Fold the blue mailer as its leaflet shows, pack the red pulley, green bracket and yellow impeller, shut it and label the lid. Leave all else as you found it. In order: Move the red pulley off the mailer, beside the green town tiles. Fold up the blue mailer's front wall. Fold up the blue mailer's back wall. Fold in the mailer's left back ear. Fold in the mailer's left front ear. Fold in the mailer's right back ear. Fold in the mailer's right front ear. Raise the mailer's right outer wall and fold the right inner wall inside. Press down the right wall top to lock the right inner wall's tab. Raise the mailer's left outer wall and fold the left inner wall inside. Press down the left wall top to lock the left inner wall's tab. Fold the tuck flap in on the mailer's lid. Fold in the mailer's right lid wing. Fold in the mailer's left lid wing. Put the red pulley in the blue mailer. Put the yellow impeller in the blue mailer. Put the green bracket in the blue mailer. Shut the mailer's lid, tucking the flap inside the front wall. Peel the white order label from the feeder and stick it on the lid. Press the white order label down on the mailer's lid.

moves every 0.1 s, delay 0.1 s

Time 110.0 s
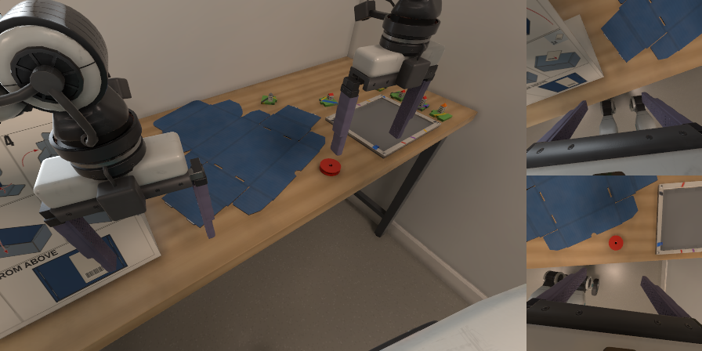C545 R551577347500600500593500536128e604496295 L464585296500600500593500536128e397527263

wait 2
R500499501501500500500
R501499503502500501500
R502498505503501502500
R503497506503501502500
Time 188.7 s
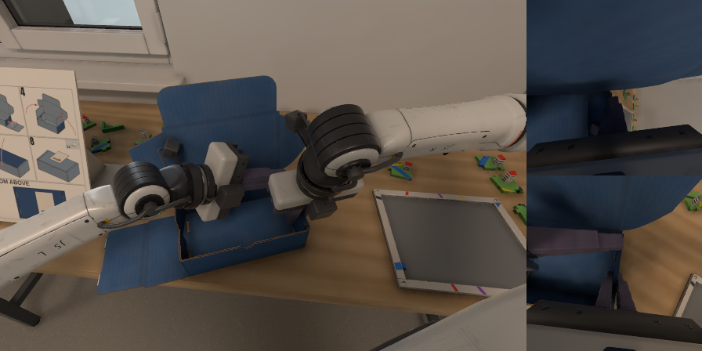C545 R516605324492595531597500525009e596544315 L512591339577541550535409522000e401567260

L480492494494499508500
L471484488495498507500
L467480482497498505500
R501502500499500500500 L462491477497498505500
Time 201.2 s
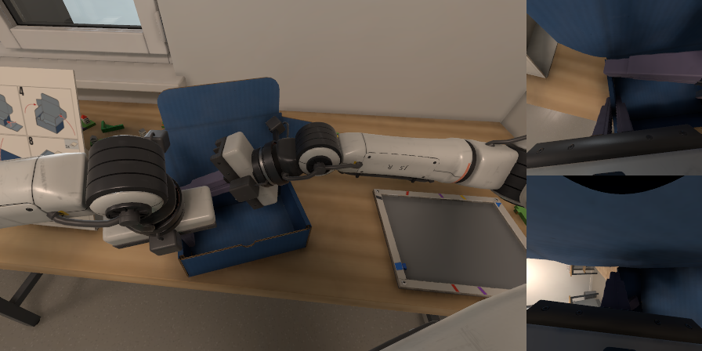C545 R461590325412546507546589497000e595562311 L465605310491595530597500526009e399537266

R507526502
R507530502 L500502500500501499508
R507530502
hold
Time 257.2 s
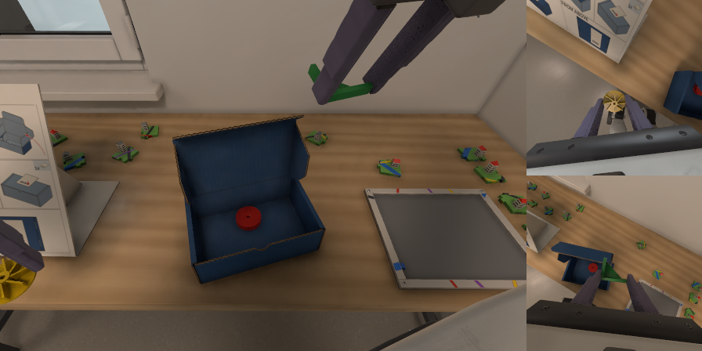C545 R525536320483588543593500536059e604507302 L424576281495600507578500563050e373528228

R499500500 L499500499 B500500491
L499500500
hold
hold
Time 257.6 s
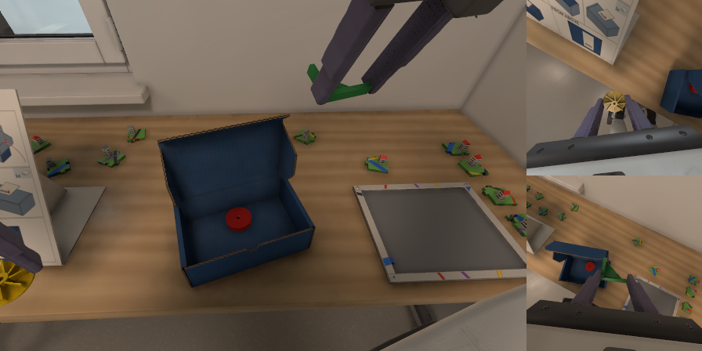C545 R524536320483588543593500536059e603507302 L424576281495600507578500563050e373528228

hold
L520499506500504499500
L541499512500508499500
L551502514501509499500
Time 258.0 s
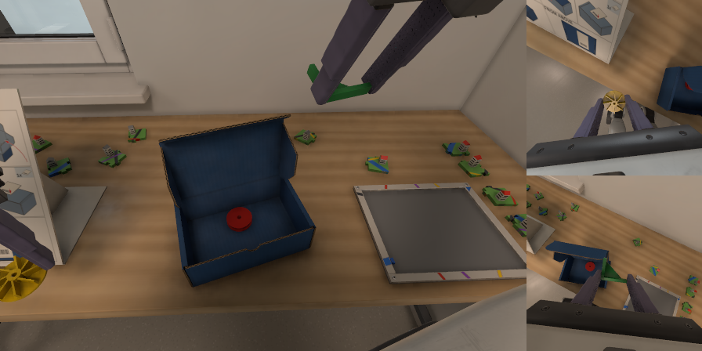C545 R524536320483588544593500536059e603507302 L435575284496600507582499557050e376527236

L552505512502509499500
L552505510503509499500
L552505510503508500500e531492538
L551505513504508501500
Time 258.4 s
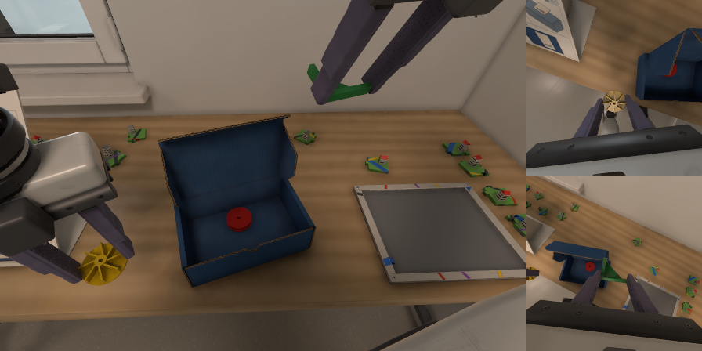C545 R524536320483588544593500536059e603507302 L455578288497599511588498547050e389525254

L549505517505508501500
L546506523506507502500
L541508530507506503500
L536512536507506504500
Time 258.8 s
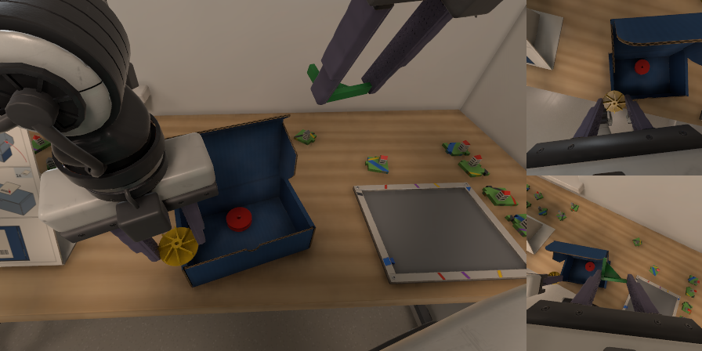C545 R524536320483588544593500536059e603507302 L475580297494598519593498538050e406523269

L529514537507506505500
L517509524505504503500
L505503509
L499500502
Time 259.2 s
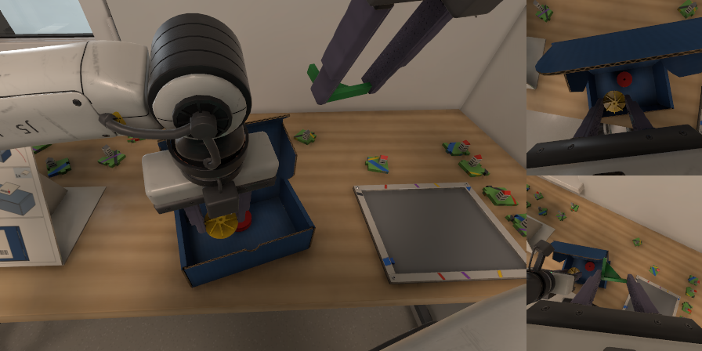C545 R524536320483588543593500536059e603507302 L484584308491596526595501532050e417523274

hold
L500502500
L500515498499500499500
L500530497497500499500
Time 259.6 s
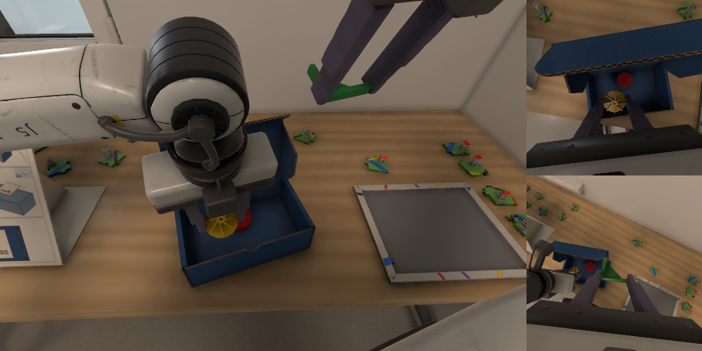C545 R524536320483588544593500536059e603507302 L484587307491596525595500532050e416525274

L500536499497500499500
L500534501497500499500
L499530502
L498527504
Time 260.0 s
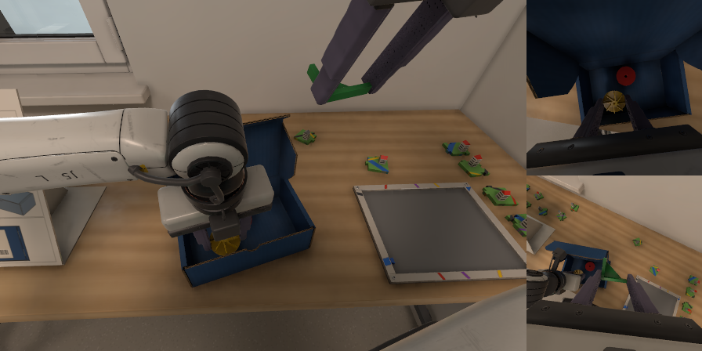C545 R524536320483588543593500536059e603507302 L483603308493597521595500532050e416533275

L498519504
L499511503500500500514
L500505501
hold
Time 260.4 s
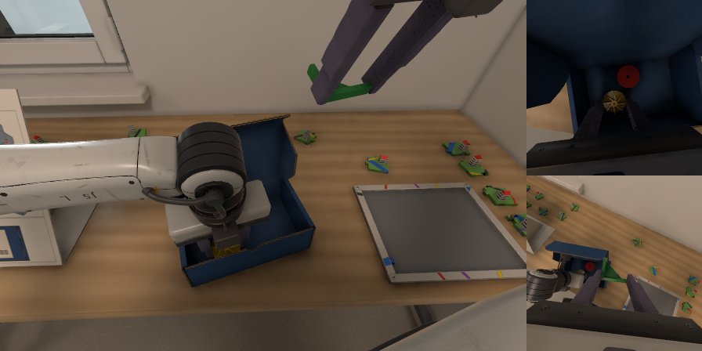C545 R524536320483588544593500536059e603507302 L483607309492597521595500532050e416536275

hold
hold
hold
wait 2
L502479495501500500500
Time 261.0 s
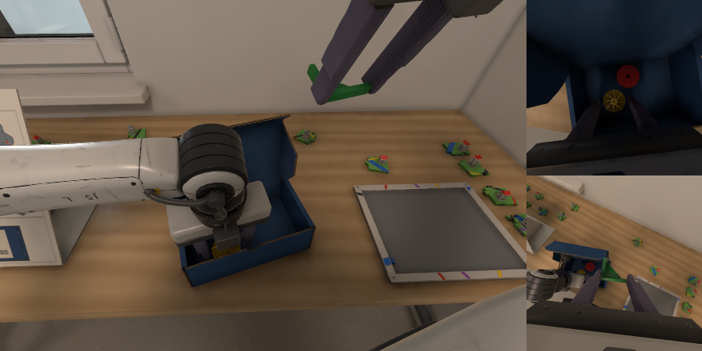C545 R524536320483588543593500536059e603507302 L483608309492597521595500532064e416536275

R499503499499500500500 L503457490
R493517491494500500500 L499448493502499501500
R486534484489500499500 L493453497503498502500
R482544481487500499500 L481471485500496502500
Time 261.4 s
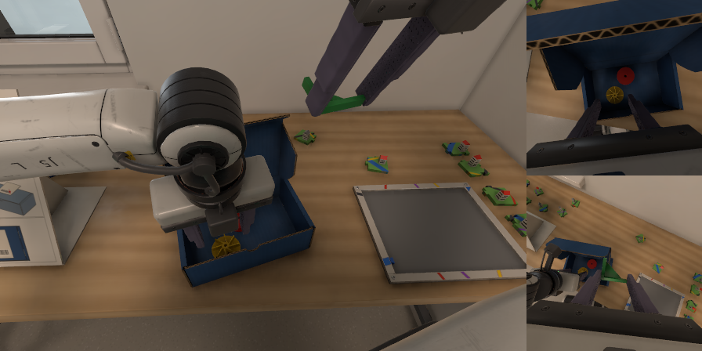C545 R521543316484592536593503536059e601508304 L483588306491597524594500533064e415525273

R481546480489500499500 L469489470497495501500
R481547483492501499500e485508513 L458495469495496500500
R481547488494501498500e483507514 L453494476495497500500
R482548496496501498500e480510515 L450493484495500499500
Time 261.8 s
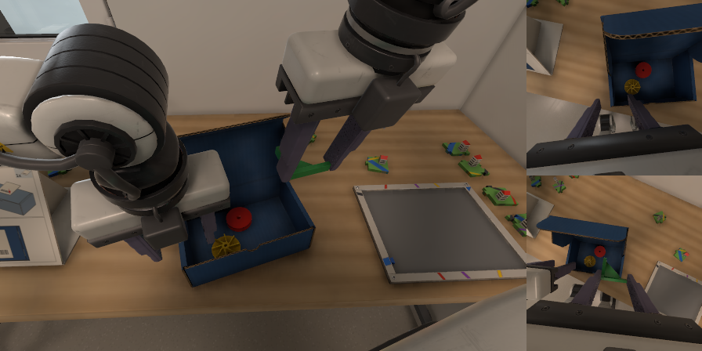C545 R513564309486596524594505534059e594512311 L466584294489598519592502539064e400524265

R481547503499501498500e477512516 L449492489495502498500
R477543510502501498500e470511516 L448494490496504497500
R474536515504501497500 L452496491497505497500
R482521511 L470499494498504498500
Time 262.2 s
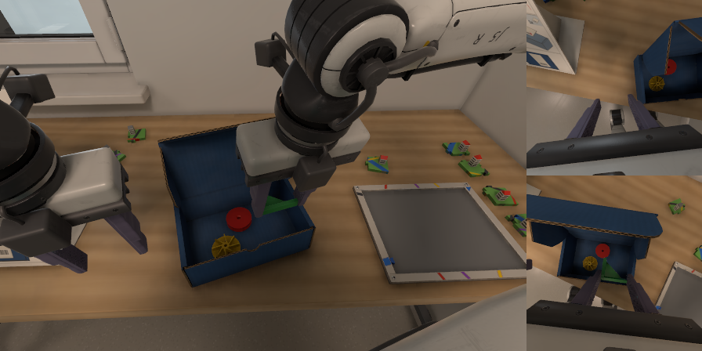C545 R502584313492596525595500532059e582516318 L443580290496599514594499533064e382527246

L490500498
hold
hold
hold
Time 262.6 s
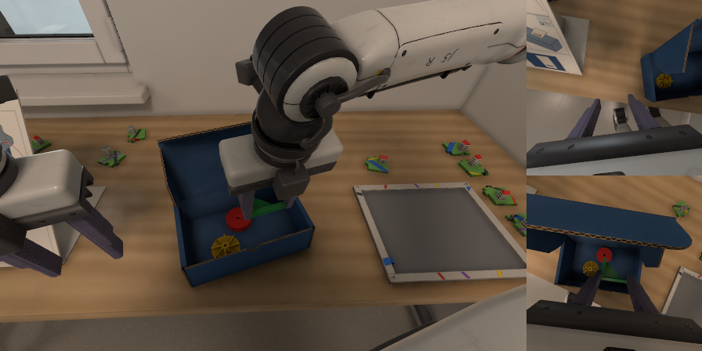C545 R502584314491596526595500532059e580517319 L442581289496599514595500532064e380528244

R500500500
R501508498
R503523493498501499500
R504533491496501499500
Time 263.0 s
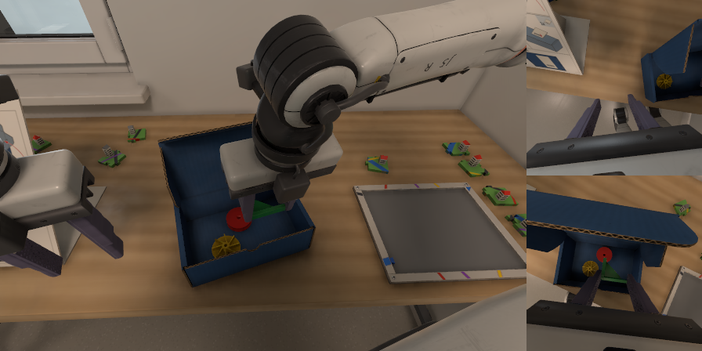C545 R502589313492597525595500532059e579519320 L442581290496599514595500532064e380528244

R503535492497500499500
R501533496498500499500
R499530501
R499524504
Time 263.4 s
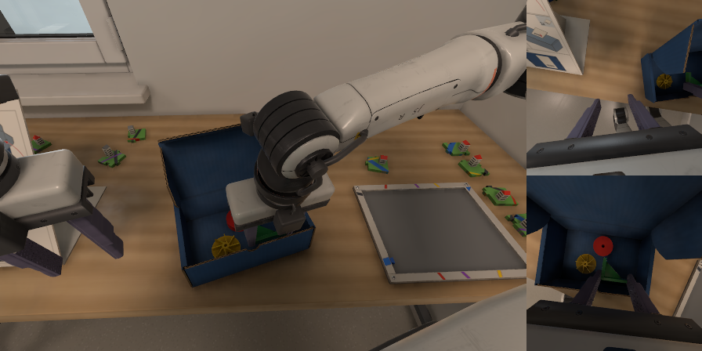C545 R503605311494597521595499531059e578527321 L442581290496599514595500532064e381527244

R499516503
R500509501500500501513
hold
hold
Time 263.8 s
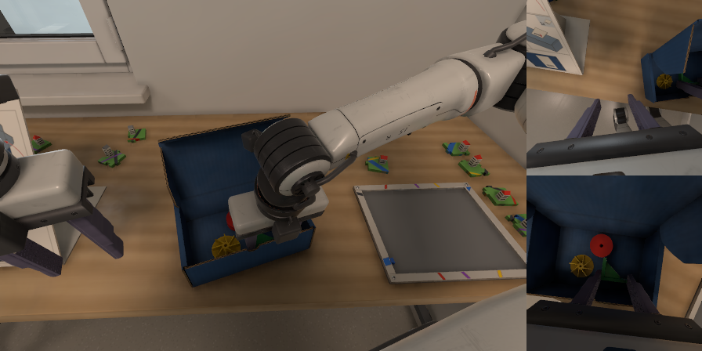C545 R503608312493597521595500531059e578530322 L442581290496599514595500532064e380527244

hold
hold
hold
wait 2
R501480496e502485498 L502491502497494496500
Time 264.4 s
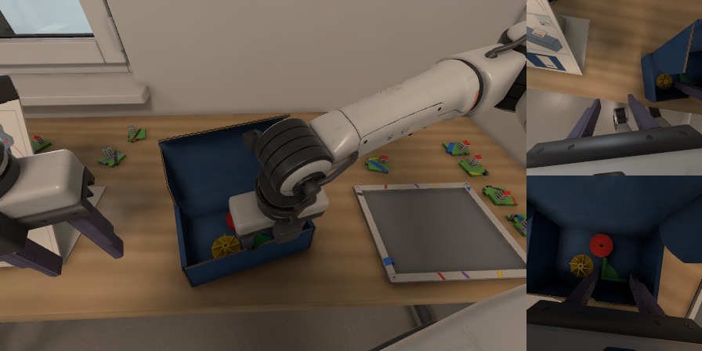C545 R503608312493597521595500531072e578530322 L442581290496599514595500532064e380528244

R502459493501500500500 L503483504494487493484
R500452502503500501500 L504480506493484492500
R498457513503501502500 L505481508493484491500
R506467511497506503500 L506481510493485491500
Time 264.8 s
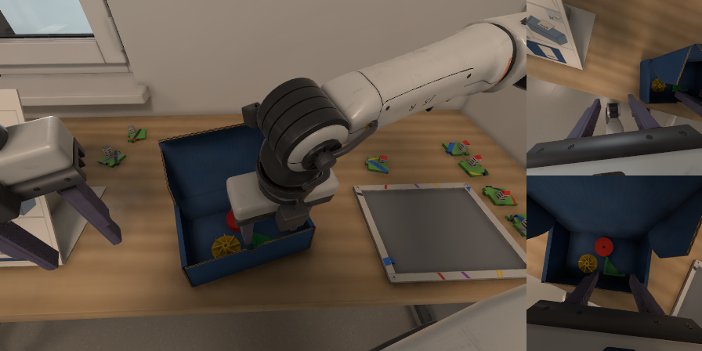C545 R503590313491597525595501531072e580520319 L444573292506600504585493552048e382525246

R517477502490511504460 L506482511494485491500
R525485498487512504460 L507482512494485492500
R527490497487512505460 L507482513493484492500
R529494499487512505460 L507483513493484492500
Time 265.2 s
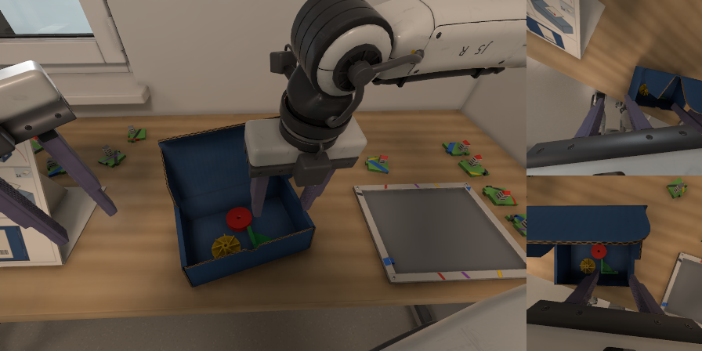C545 R511582313488599512598510516051e596521313 L446566296517599497572490569048e385524249

R529496502487512505460 L507483514494485492500
R528498506487512504500 L508483515494485491500
R527500510487512504500 L508483516493485491500e507495507
R524502515487512505500 L509484516493485492500e508492507
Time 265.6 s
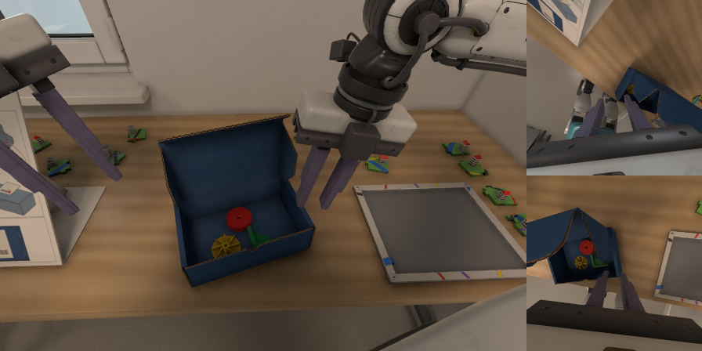C545 R525581315480598493598520492000e611528304 L450557304532594492550490586048e388522252

R522504519487512505500 L509484517494484492500e507495507
R517506522487512505500 L510484518494484492500
R513507525487512505500 L510485518493484491500
R508508527487512505500 L511486519494485492500
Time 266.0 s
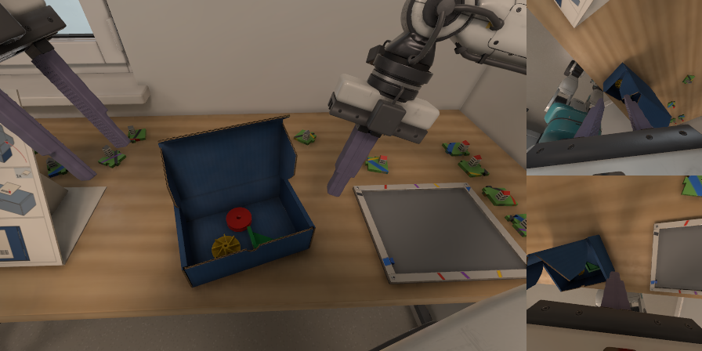C545 R532583323470593480593524473000e616532299 L454551310544589491530495595048e391520256

R504508528488512505500 L512486520494485492500
R499509529488512505500 L514486520493484492500
R494510529487512505500e486503514 L515488520493484491500
R489510528487511505500e482501516 L517490520494484492500
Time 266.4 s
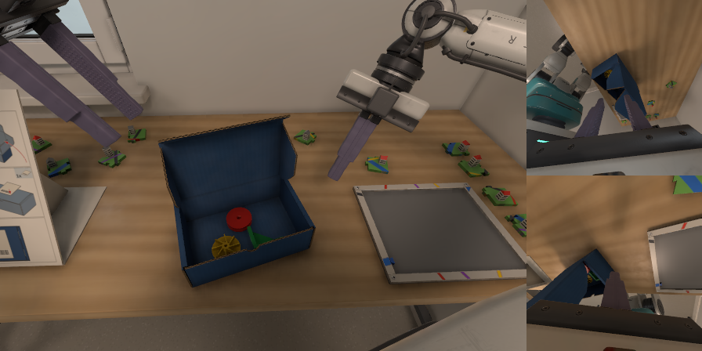C545 R533587335458585469585524452000e612534303 L459545319556582494506503600048e395520260

R485510527488511505500e480506518 L519492519494484492500
R480509525488512505500e478510518 L521495517494485492500
R475510521487512505500e477509517 L523497516493485492500
R471510516487512506500 L525500514493484492500
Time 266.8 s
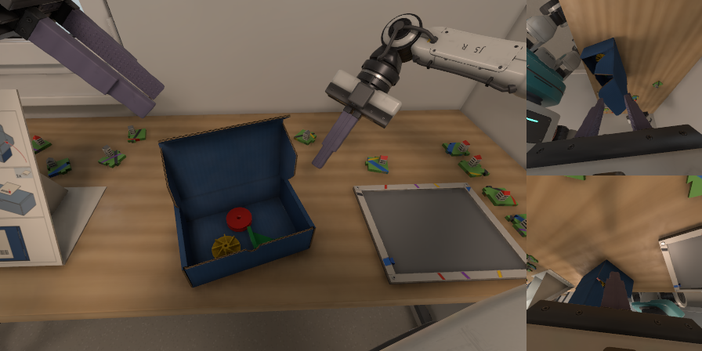C545 R524591347445573460572517432000e602537311 L469542327567574501481515597048e398521262

R468509511487512506500 L525501511494485492500
R465507503487511506500 L516501505497491495500
R464507497487511505500
R464508492487511505500
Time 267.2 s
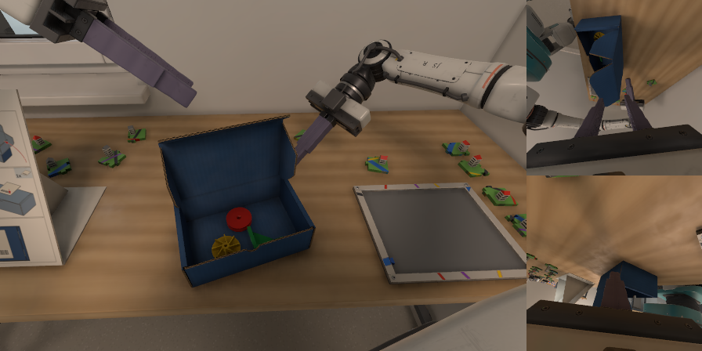C545 R511594350433561457560509420000e594543315 L476542330572569507469523592048e397523262

R465509488487510505500
R469509486492507504500
R475508487e498503501
R477507486
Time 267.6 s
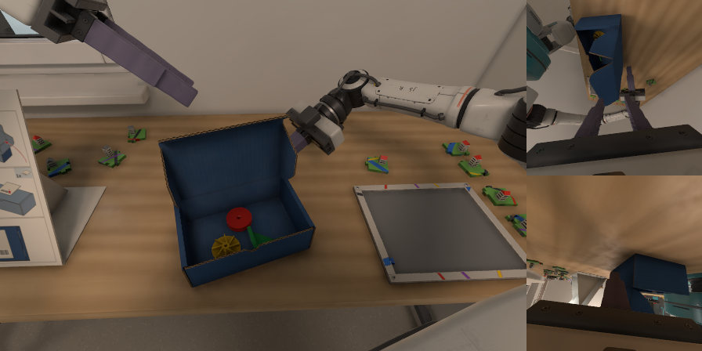C545 R497598345425550457549500413000e592547316 L476542330572569507469522592048e397523262

R478507486
R486505490
hold
hold
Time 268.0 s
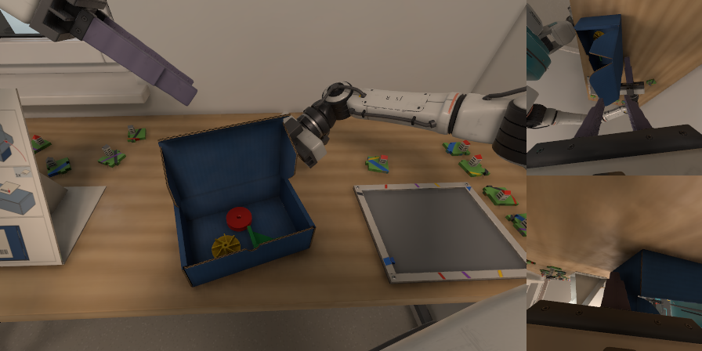C545 R489600340425550457549500413000e591548316 L476542330572569507469522593048e397523262

hold
hold
R501500497500499500500 L515505505500499500503
R502501494500498500500 L530510509
R502501495 L537513509500499500500
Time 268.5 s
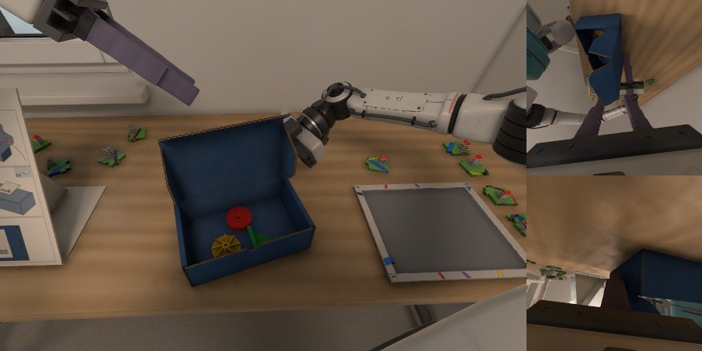C545 R490600339425550457550500413000e592548316 L481543332572569508469522592048e401523265

L534513507e515500511
L525514498500499499500
L516516488
L510517481499499500500
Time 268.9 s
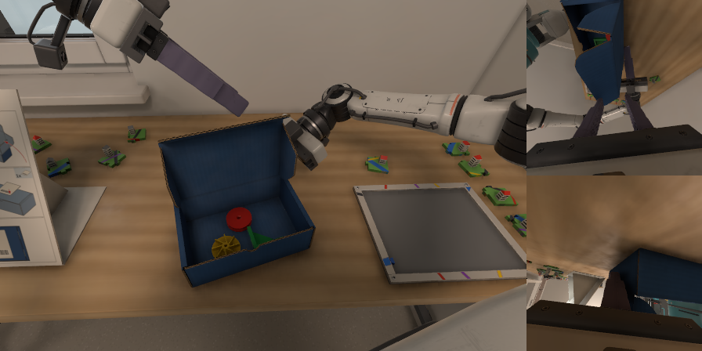C545 R490601338425550456551500414000e592548316 L493550332572569508468523592051e403525267

L509515477499500500505
L509517478501500500500
L507521480503500501506
L506524482504500502500
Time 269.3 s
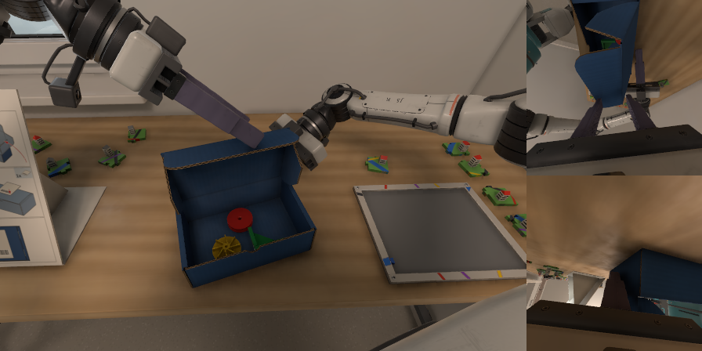C545 R490601338425550456551500414000e592548316 L497557323572569510467522592062e397528263

L505525484506500503500
L504527487510501504500
L503528490514501506500
L502527493516500507500
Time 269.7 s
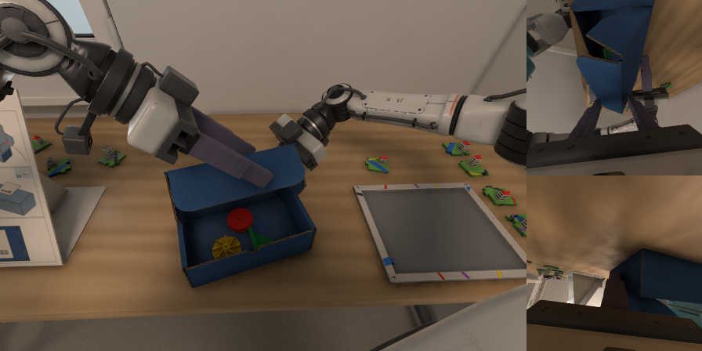C545 R490601338425550456551500414000e592548316 L499568317569570518467509594062e393530259

L502524496517500507500
L501521497516500506500e495492494
L501520497514500505497
L500519497511500505500
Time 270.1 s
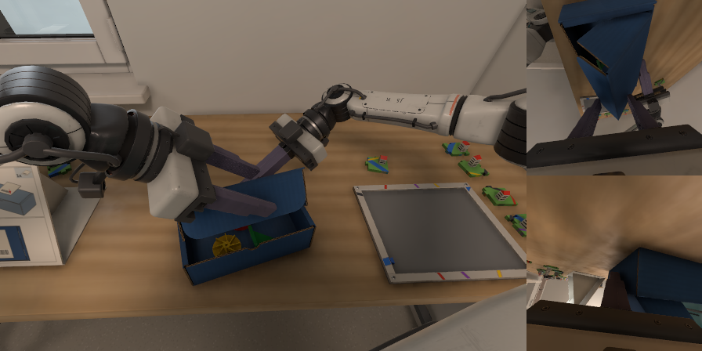C545 R490601338425550456550500414000e592548316 L501577314563569535467482593062e390527257

L500519497508499504500
L501518497504499503505
L500517498501499502510
L500512499499500500505
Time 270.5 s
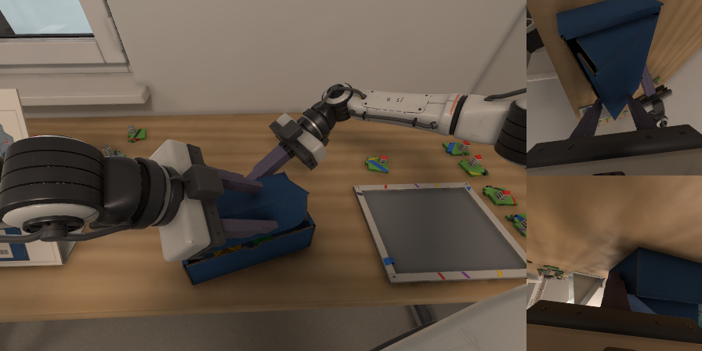C545 R490601339425550456550500414000e592548316 L501583312560567543468471590058e391530257

L500508499496500499529
L501508494490499498500
L504510490485499496523
L504514490485500495500e502504502
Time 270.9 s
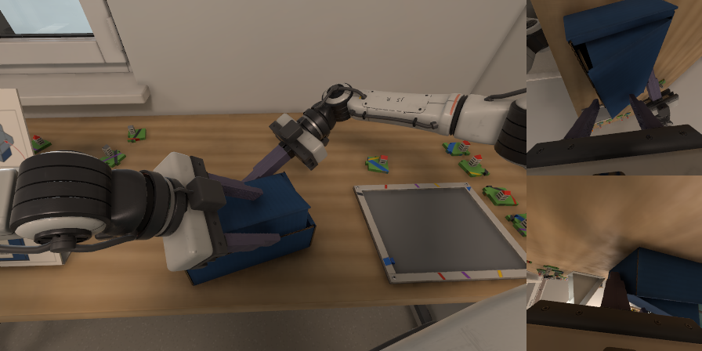C545 R490601338425550456551500414000e592548316 L502587309562569537467480592064e391532257

L502516494487500495500
L501511497492500497500
hold
hold
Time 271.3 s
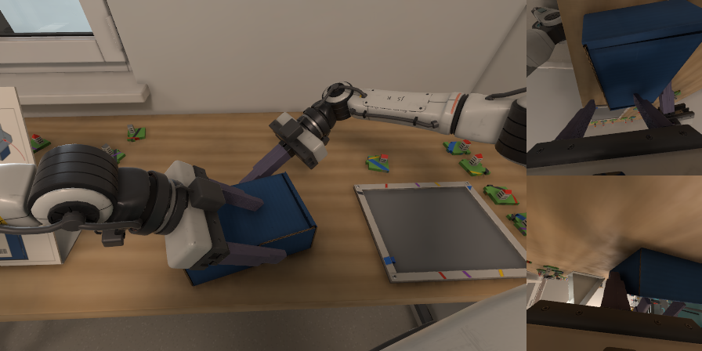C545 R490600338425550456551500414000e592548316 L503591307566570527466495594090e391533258

hold
hold
R507492511 L495490499
R513482521500500499500 L490477497499500501470
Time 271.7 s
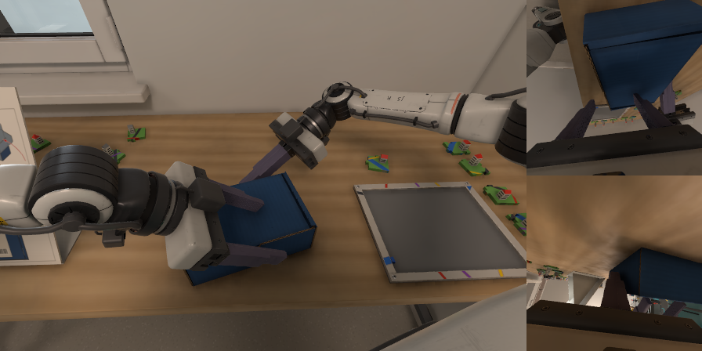C545 R491599340425550456551500414000e592547316 L502589306566570527466496594090e390533257

R512469520502501495500 L484468497503502505500
R508461512504502492500e503471501 L479469496507504510500
R506457500504503491500e509468498 L473473496509505513500
R504459489504503490500e513470493 L469479496510505513500
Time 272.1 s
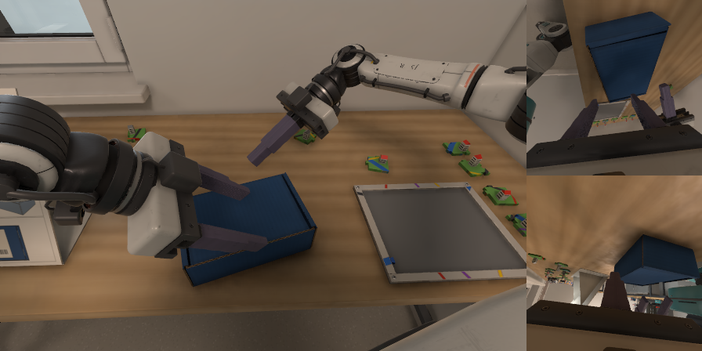C545 R495584345429559460548499412000e593538316 L493578305558575530472484595060e386523251

R504462478504503491500e518473489 L466483496509505513500
R506465471504503491500 L464485496509505513500
R508470466504502492500 L464485496509506513500
R509475463504502492500 L464488496509505513500
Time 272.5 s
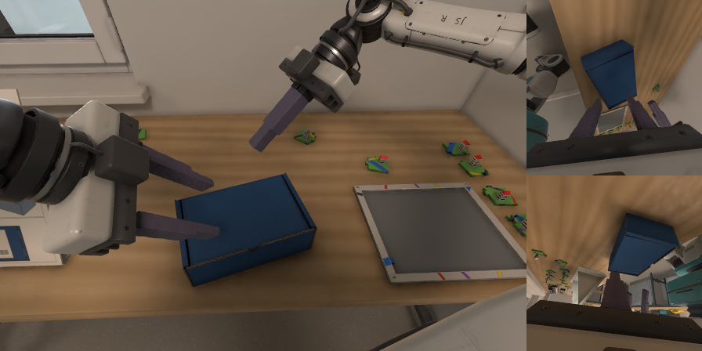C545 R498567332437572469543499410000e601527311 L476569303545581538486464592060e381517241

R510478461503503492500 L463488497509505513500
R512479459503503492500 L463488497510505513500
R512480459503502492500 L463488496509505513500
R512481459503502493500 L466489497508505512500e492495474
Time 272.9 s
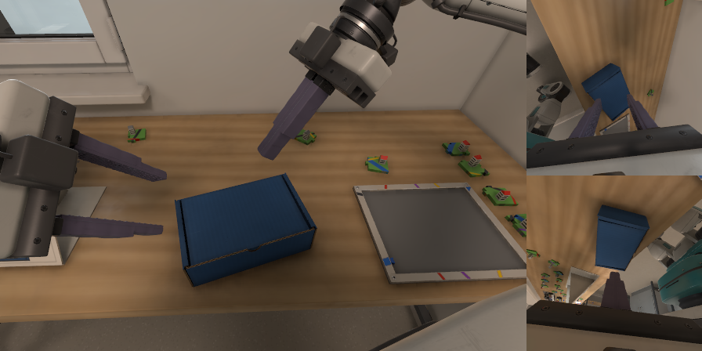C545 R502559316444579475539499408000e608522305 L462565301534582546500451587060e376516230

R512478461503502493500 L479494499505503508500e496495484
R512477465503502494500 L493498500e498499495
R507486479502501496500 L499500500
R502496493
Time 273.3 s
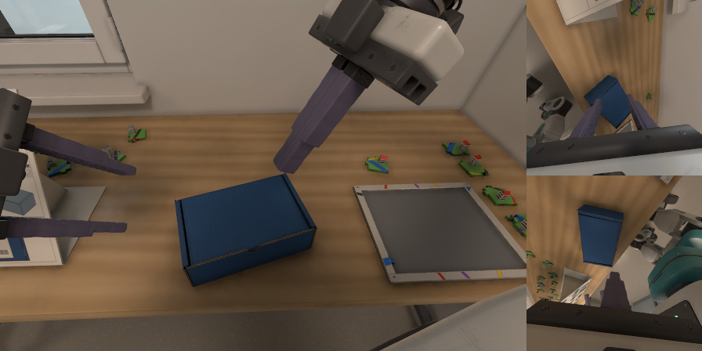C545 R507551302450585482536501407000e611517301 L456563301529582549506447585060e375515226

hold
R500500500
hold
B500500504
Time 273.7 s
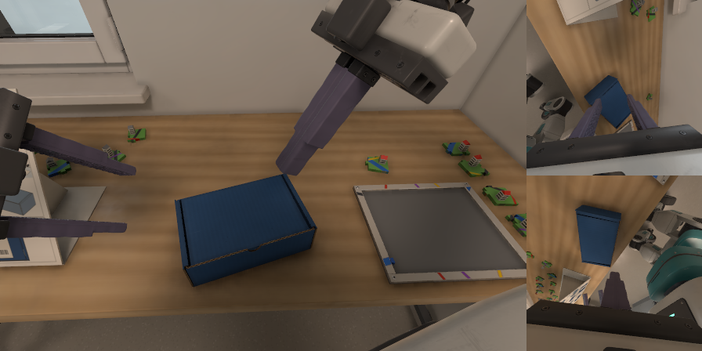C545 R507551302451585481536500407000e610517301 L456563301529582549506447585060e375515226

B500500511
B501500519
B501500527
B501500534
